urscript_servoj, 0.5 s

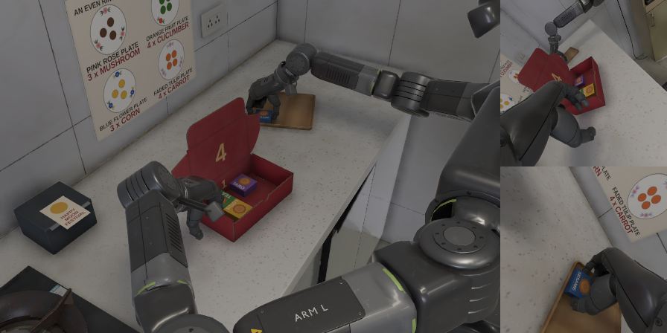R joints 62 35 -44 57 57 -59 -20, 674 -333 25, 8 -16 -98, 90 44 0, 31, tips 15 13 125, 15 75 126, 7 44 74, -10 40 66, -22 39 59. L joints 83 59 -80 100 117 -59 -48, 461 182 121, 2 -14 -99, -17 98 -14, 40, tips 15 -19 124, 24 -74 125, 6 -74 125, -10 -40 66, -21 -39 60. Torso joints 276. Base. Camera 14 676 777, 45 -65 -62, -82 -57 0
servoj([1.0864, 0.6065, -0.7633, 1.0020, 0.9869, -1.0322, -0.3558]) # right
rq_move(172) # right
set_thumb([0.015, 0.013, 0.125]) # right
set_index([0.015, 0.075, 0.126]) # right
set_middle([0.007, 0.044, 0.074]) # right
set_ring([-0.010, 0.040, 0.066]) # right
set_little([-0.022, 0.039, 0.059]) # right
servoj([1.4446, 1.0298, -1.4034, 1.7433, 2.0411, -1.0224, -0.8451]) # left
rq_move(150) # left
set_thumb([0.015, -0.019, 0.124]) # left
set_index([0.024, -0.074, 0.125]) # left
set_middle([0.006, -0.074, 0.125]) # left
set_ring([-0.010, -0.040, 0.066]) # left
set_little([-0.021, -0.039, 0.060]) # left
set_torso([0.276])
set_base([0.000, 0.000, 0.0000])

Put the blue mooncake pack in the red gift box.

servoj([1.0848, 0.6078, -0.7633, 1.0055, 0.9861, -1.0322, -0.3535]) # right
rq_move(217) # right
set_thumb([0.015, 0.026, 0.123]) # right
set_index([0.016, 0.061, 0.123]) # right
set_middle([0.007, 0.044, 0.070]) # right
set_ring([-0.010, 0.040, 0.062]) # right
set_little([-0.020, 0.039, 0.055]) # right
rq_move(149) # left
set_index([0.024, -0.075, 0.125]) # left
set_middle([0.006, -0.075, 0.125]) # left
set_base([0.000, 0.000, -0.0003])
